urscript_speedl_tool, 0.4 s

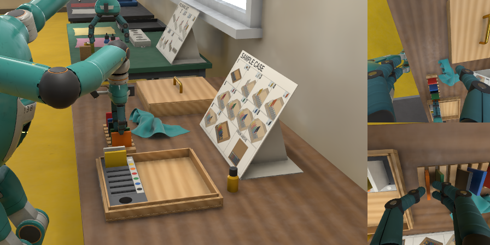R -191 549 1359, -1 100 6, -23 -6 97, 13, tips 0 -15 145, 12 15 147, -12 14 147. L -271 361 1760, 1 100 0, 100 -1 1, 110, tips 0 64 146, 12 -63 146, -12 -63 146. Base. Camera 638, 0 36 93, 100 0 0

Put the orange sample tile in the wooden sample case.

speedl(in_tool([0.000, -0.002, 0.030, 0.00, 0.00, 0.00]), a=5) # right
rq_move(230) # right
set_thumb([0.000, 0.000, 0.000]) # right
set_index([0.000, 0.000, 0.000]) # right
set_middle([0.000, 0.000, 0.000]) # right
speedl(in_tool([0.000, 0.000, 0.000, 0.00, 0.00, 0.00]), a=5) # left
rq_move(32) # left
set_thumb([0.000, 0.000, 0.000]) # left
set_index([0.000, 0.000, 0.000]) # left
set_middle([0.000, 0.000, 0.000]) # left
set_base([0.000, 0.000, 0.000])
